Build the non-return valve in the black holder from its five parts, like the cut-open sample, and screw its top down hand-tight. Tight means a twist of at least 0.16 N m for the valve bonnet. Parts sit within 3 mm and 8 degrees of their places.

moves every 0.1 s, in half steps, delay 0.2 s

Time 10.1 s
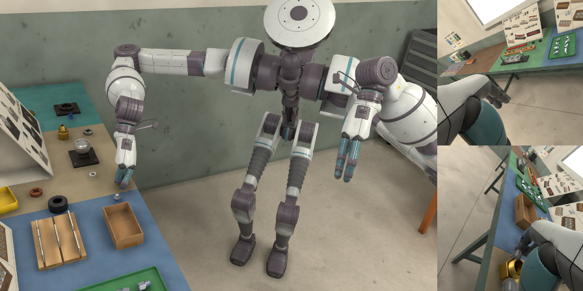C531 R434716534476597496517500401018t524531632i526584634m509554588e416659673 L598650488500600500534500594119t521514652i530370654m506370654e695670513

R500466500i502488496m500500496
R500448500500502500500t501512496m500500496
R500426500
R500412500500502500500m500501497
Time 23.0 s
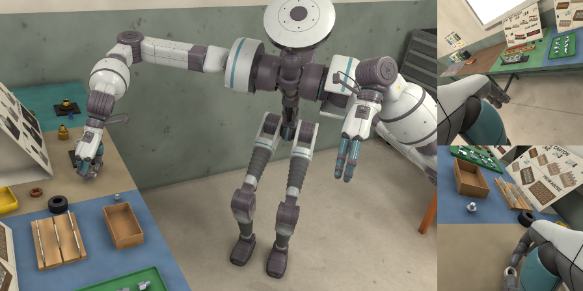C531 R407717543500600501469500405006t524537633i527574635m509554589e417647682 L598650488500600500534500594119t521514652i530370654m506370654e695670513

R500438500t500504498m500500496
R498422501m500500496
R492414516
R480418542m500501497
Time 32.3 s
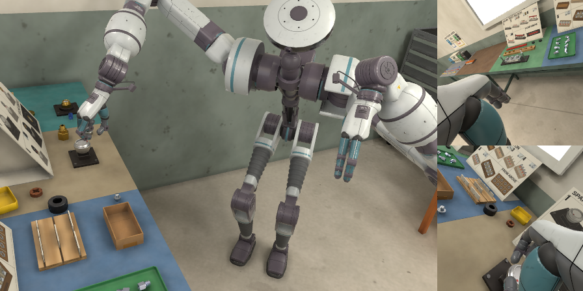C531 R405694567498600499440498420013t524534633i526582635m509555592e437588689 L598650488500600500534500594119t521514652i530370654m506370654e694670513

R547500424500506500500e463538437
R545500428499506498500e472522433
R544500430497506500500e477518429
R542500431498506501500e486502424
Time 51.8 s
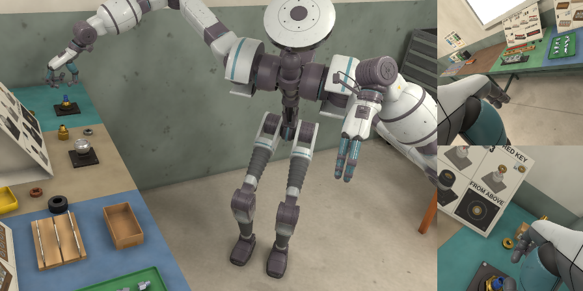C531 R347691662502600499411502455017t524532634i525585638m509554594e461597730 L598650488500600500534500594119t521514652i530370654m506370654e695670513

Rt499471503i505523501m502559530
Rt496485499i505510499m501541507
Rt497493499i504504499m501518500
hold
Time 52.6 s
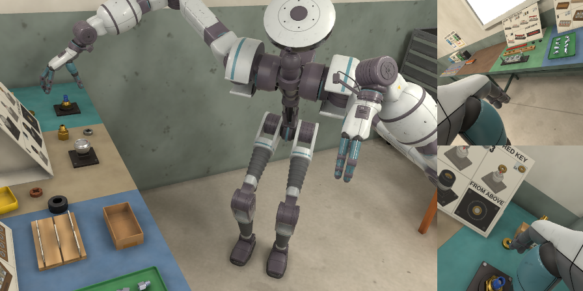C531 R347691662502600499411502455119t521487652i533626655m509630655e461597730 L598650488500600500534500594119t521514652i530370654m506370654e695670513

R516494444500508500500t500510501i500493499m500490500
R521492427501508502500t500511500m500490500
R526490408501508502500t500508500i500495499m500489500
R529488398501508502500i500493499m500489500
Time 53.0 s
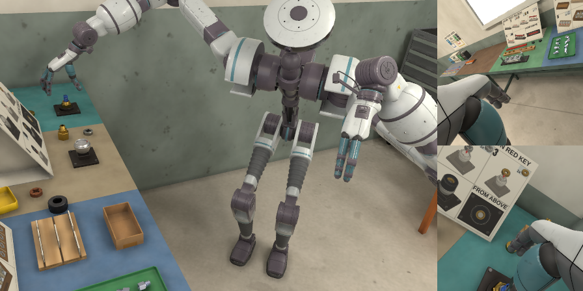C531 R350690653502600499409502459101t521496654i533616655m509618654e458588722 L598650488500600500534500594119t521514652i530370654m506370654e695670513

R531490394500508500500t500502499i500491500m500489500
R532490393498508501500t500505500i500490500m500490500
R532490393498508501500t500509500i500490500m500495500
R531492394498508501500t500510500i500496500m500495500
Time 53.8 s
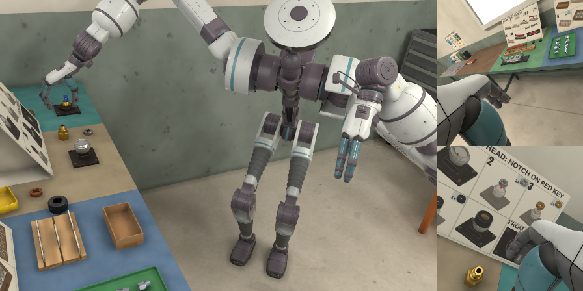C531 R363687610501600500405501470063t522515653i533599655m509597655e449574694 L599650488500600500534500594119t521514652i530370654m506370654e695670513

R506530482500506500500t500505500
R502524496t500501500
Rt500504500i500498500m500498500
R501504502t500502500i501500500m500501500
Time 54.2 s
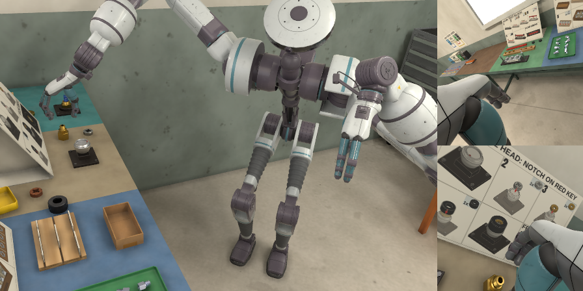C531 R365692602500600500403500475060t522516654i533597655m509596655e445576690 L598650488500600500534500594119t521514652i530370654m506370654e695670513

Ri500501500
Rt500501500i500501500m500501500
R499504498
R496512498
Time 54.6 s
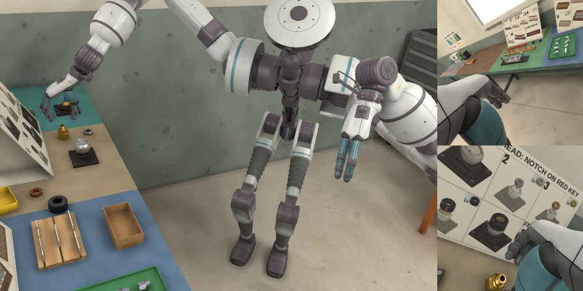C531 R365694602500600500403500476058t522518654i534597655m509597655e445577690 L598650488500600500534500594119t521514652i530370654m506370654e695670513

R494524499
R493538501500502500500
R496546501
R497550500
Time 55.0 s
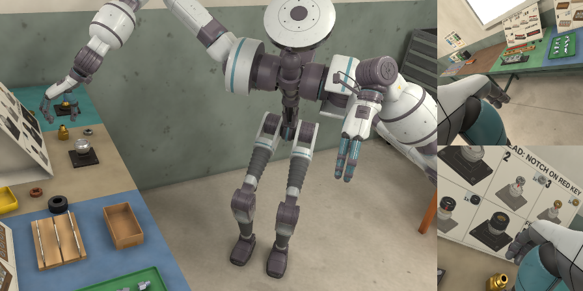C531 R364696602500600500403500476057t522519654i533597655m509597655e443579689 L599650488500600500534500594119t521514652i530370654m506370654e695670513

R500546500
R501538502
R501526502
R500520500
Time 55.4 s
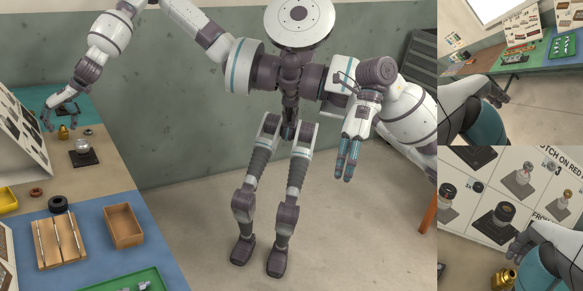C531 R364706602500600500403500477057t522519654i533597655m509597655e439585689 L598650488500600500534500594119t521514652i530370654m506370654e695670513

R500514500
R500510500
R500506500
hold
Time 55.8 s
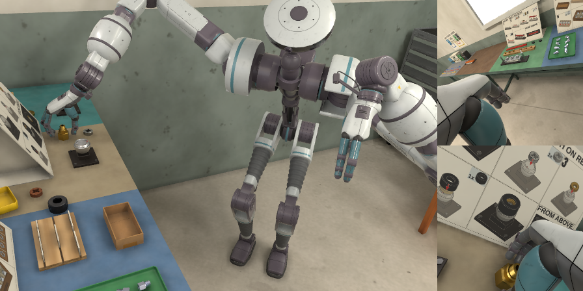C531 R364711602500600500403500477057t522519654i533597655m509597655e437588689 L598650488500600500534500594119t521514652i530370654m506370654e695670513

hold
Rt500501500i500499500m500499500
Rt500504500i500496500m500496500
Rt500508500i500492500m500492500
Rt500510500i500490500m500490500
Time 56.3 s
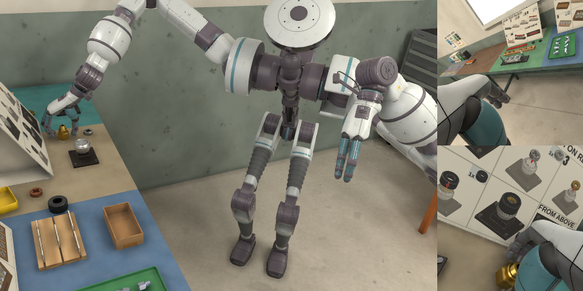C531 R364711602500600500403500477056t522519654i533596655m509596655e436589689 L598650488500600500534500594119t521514652i530370654m506370654e695670513

Rt500511500i500490500m500489500
Rt500510500i500495500m500495500
Rt500499500i500494500m500499500
Rt500504498i500497499m500497498
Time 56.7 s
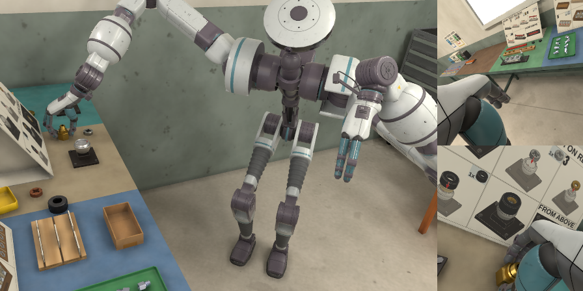C531 R364711602500600500403500477035t522530654i534585655m509585655e436589689 L598650488500600500534500594119t521514652i530370654m506370654e695670513

Rt501511497i499494499m500493498
Rt501519495i499493498m500491497
hold
R500494500t501519496i499492498
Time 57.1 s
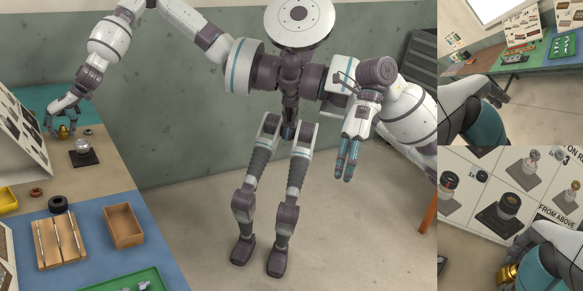C531 R364712602500600500403500477033t522530653i534583655m509584654e436589689 L598650488500600500534500594119t521514652i530370654m506370654e695670513

R500486500i499491498m499491497
R500474500500484500500
R502464499500460500500
R501456502500446500500
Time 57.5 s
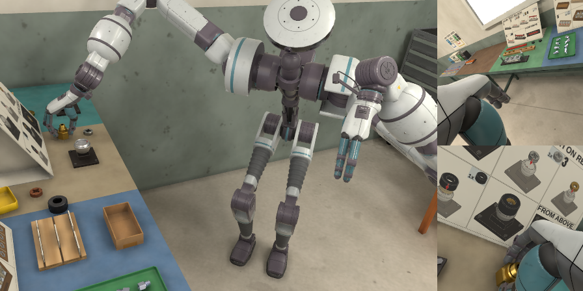C531 R364710602500600500403500475032t522531653i534583655m509584654e437588689 L598650488500600500534500594119t521514652i530370654m506370654e695670513

R499456506500452500500
R495458507498462501500e521482517
R493462508497468500500
R495462509499468498500e504546573
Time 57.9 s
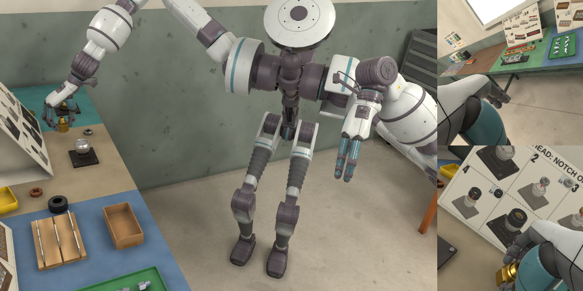C531 R364702603500600501417500444032t522531653i534583655m509584654e442579688 L599650488500600500534500594119t521514652i530370654m506370654e695670513

R496464514499468498500e503556574
R495470522500468500500e502564577
R492476535500466500500e501570576
R488482543500464500500e503566564
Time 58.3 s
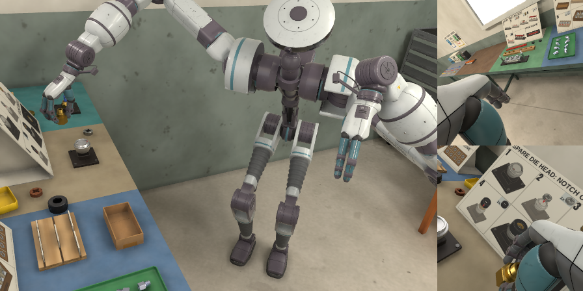C531 R363694605500600500432499427032t522531653i534583655m509584654e444586701 L598650488500600500534500594119t521514652i530370654m506370654e695670513

R488482546502464499500e503556549
R487486551502462499500e501552540
R484490561502454499500e497564538
R482496571500450497500e490576533
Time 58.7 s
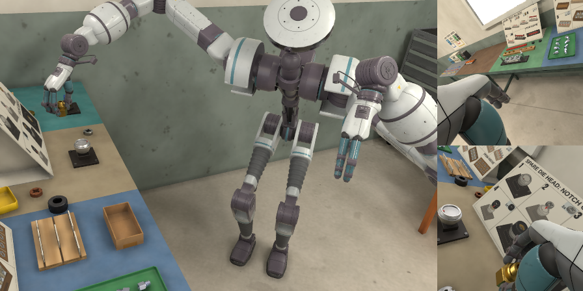C531 R360690614499600500454500411032t522531653i534583655m509584654e445599714 L598650488500600500534500594119t521514652i530370654m506370654e695670513

R479498580500444497500e487574523
R475500597502432499500
R473500608502424499500
R471500612503420498500
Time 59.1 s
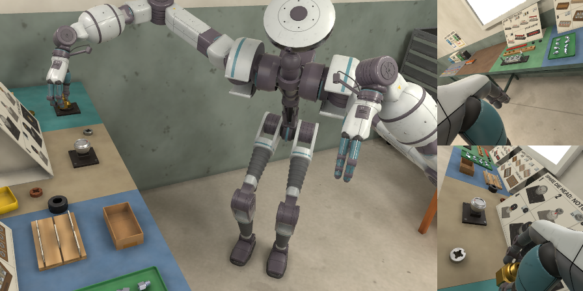C531 R357690629500600499491499400032t522531653i534583655m509584654e444614722 L598650488500600500534500594119t521514652i530370654m506370654e695670513

R472500604504420499500
R477502584506420498500
R484504564506420498500
R487506548506420498500
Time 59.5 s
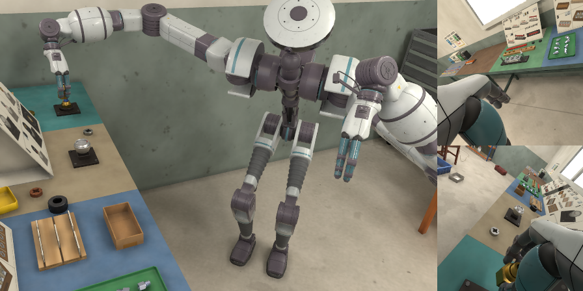C531 R351690651499600497548498412032t522531653i534583655m509583654e437626718 L598650488500600500534500594119t521514652i530370654m506370654e695670513

R492506535507430499500
R496508524507452499500e476508457
R500506516507472499500
hold
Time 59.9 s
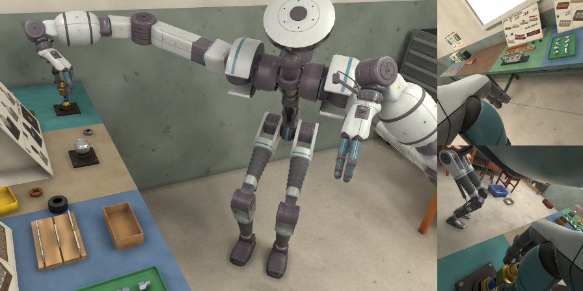C531 R348691660500600497586499449032t522531653i534583655m509583654e428633705 L598650488500600500534500594119t521514652i530370654m506370654e695670513

R500500503
hold
hold
R500500503
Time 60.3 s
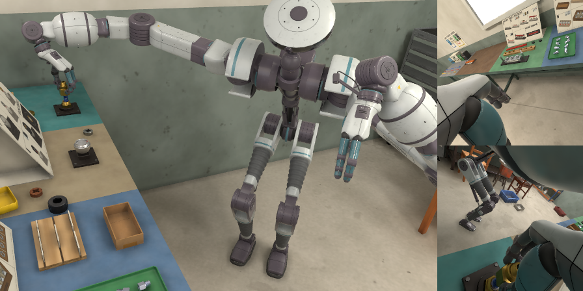C531 R348692661500600500590500456032t522531653i534583655m509583654e426633702 L598650488500600500534500594119t521514652i530370654m506370654e695670513

R501502504502500499500
R499506506
R500508503
R500508503
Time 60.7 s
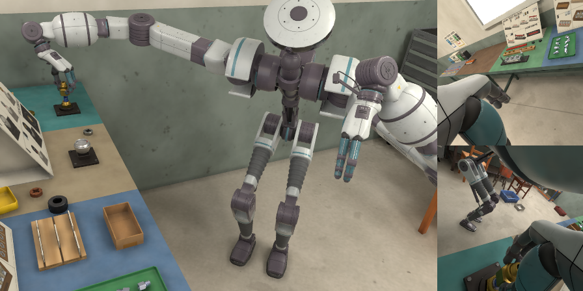C531 R348692662501600500590499456032t522531653i534583655m509584654e426634702 L598650488500600500534500594119t521514652i530370654m506370654e695670513

R501508502
R501508502
R500508500
R500508500
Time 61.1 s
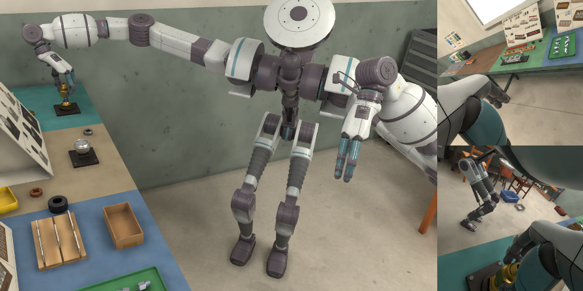C531 R348695662501600501590499456032t522531653i534583655m509584654e426634701 L598650488500600500534500594119t521514652i530370654m506370654e695670513

R500510500t502518496
R500510500
R502508499
R502508499
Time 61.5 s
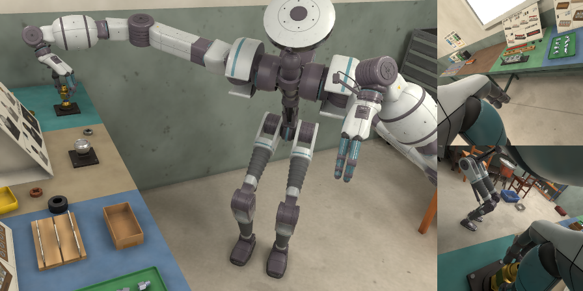C531 R348697662501600501590500456032t522531653i534583655m509583654e426634701 L598650488500600500534500594119t521514652i530370654m506370654e695670513

R500508500
R500508500
R500510500
R501510502
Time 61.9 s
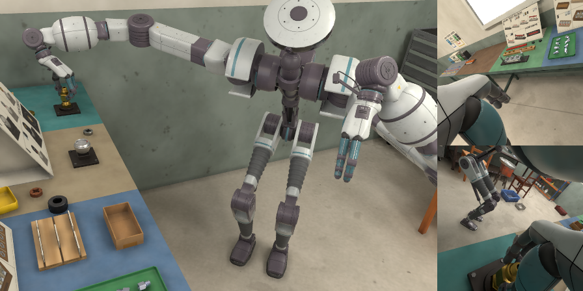C531 R348699662501600501590500456032t522531653i534583655m509583654e425634701 L598650488500600500534500594119t521514652i530370654m506370654e695670513

R501508502
R500508500
R500508500
R500506500
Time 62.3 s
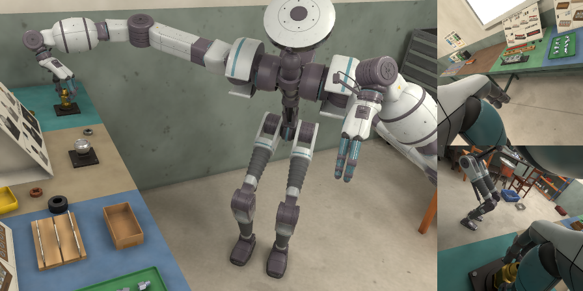C531 R348701662501600500590499456032t522531653i534583655m509583654e425635701 L599650488500600500534500594119t521514652i530370654m506370654e695670513

R500500500
R498498501
Ri498490497m500492498
hold
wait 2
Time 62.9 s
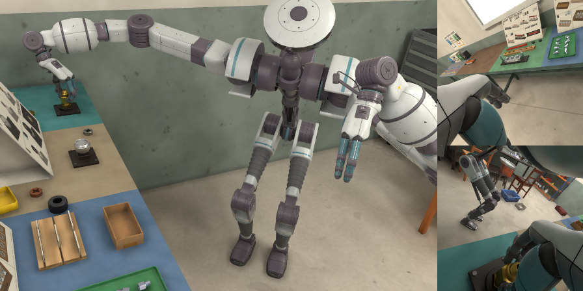C531 R348701662501600500590499456032t522531653i533584655m509584655e425635701 L598650488500600500534500594119t521514652i530370654m506370654e695670513

R498500501500516500500
R498500501500536500500t501516496
R500500503500558500500
R500500503500576500500
R500500503498592501500i499491498m500492498
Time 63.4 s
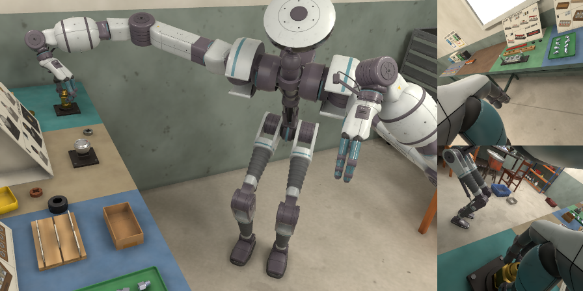C531 R348702662501600501581499441032t522531653i533584655m509584655e426634703 L598650488500600500534500594119t521514652i530370654m506370654e695670513

R498500504498602501500
R498500504497606502500m500493498
R498500504497606502500t501515497e583452585
R498500504497602502500
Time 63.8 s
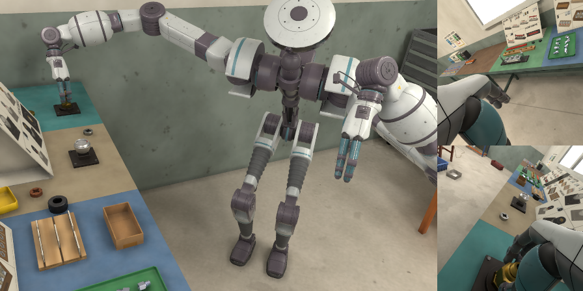C531 R348702662502600501526500404032t522531653i534584655m509584655e436625717 L599650488500600500534500594119t521514652i530370654m506370654e695670513

R498500504497600502500
R500500503498590504500
R500498503500576503500e538416493
R500500503500568503500e525424480
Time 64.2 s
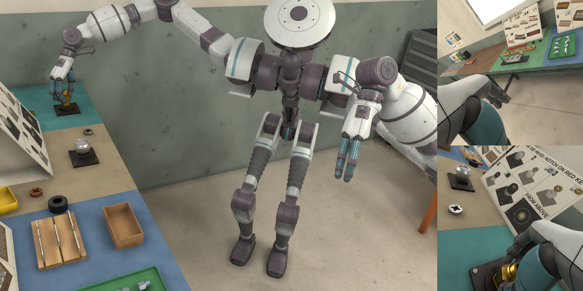C531 R348702662502600499455500411032t523531653i534584655m510584655e451612729 L599650488500600500534500594119t521514652i530370654m506370654e695670513

R500500503500558503500e514422463
R500498503500546503500e506424452
R500498503500536503500
R500498503500532503500e495434435
